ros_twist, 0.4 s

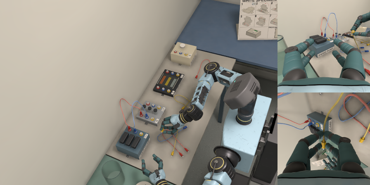R 456 21 147, 70 34 -63, -69 7 -72, 0, tips 19 -7 132, 19 8 132, -19 11 130, -19 -12 130. L 449 230 135, 77 -63 0, -63 -77 0, 48, tips 18 32 131, 19 -32 131, -19 -33 131, -19 33 131. Base. Camera -11 815 1615, 38 -51 -77, -88 -45 -13

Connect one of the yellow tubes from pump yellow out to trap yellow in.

right_twist: {linear: {x: 0.008, y: -0.033, z: 0.073}, angular: {x: 0.06, y: -0.79, z: 0.88}}
right_gripper: {position: 0.000}
right_thumb: {thumb_x: 0.000, thumb_y: 0.000, thumb_z: 0.000}
right_index: {index_x: 0.000, index_y: 0.000, index_z: 0.000}
right_middle: {middle_x: 0.000, middle_y: 0.000, middle_z: 0.000}
right_ring: {ring_x: 0.000, ring_y: 0.000, ring_z: 0.000}
left_twist: {linear: {x: -0.013, y: -0.038, z: -0.022}, angular: {x: 0.00, y: 0.00, z: 0.07}}
left_gripper: {position: 0.048}
left_thumb: {thumb_x: 0.000, thumb_y: 0.000, thumb_z: 0.000}
left_index: {index_x: 0.000, index_y: 0.000, index_z: 0.000}
left_middle: {middle_x: 0.000, middle_y: 0.000, middle_z: 0.000}
left_ring: {ring_x: 0.000, ring_y: 0.000, ring_z: 0.000}
cmd_vel: {linear: {x: 0.000, y: 0.000}, angular: {z: 0.000}}
